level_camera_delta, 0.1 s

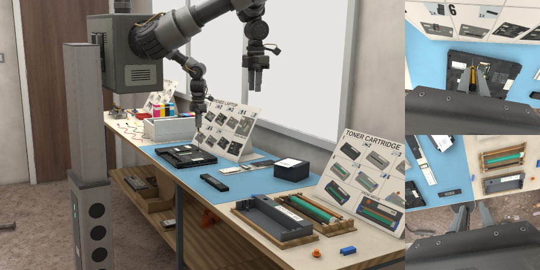R 194 216 1611, 0 100 0, 48 0 -88, 30. L -21 498 2243, 1 100 0, 41 0 -91, 14. Base. Camera 1457, 0 24 97, 100 0 0

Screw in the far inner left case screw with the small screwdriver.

R501500501 L500503501500561501486 B500500500
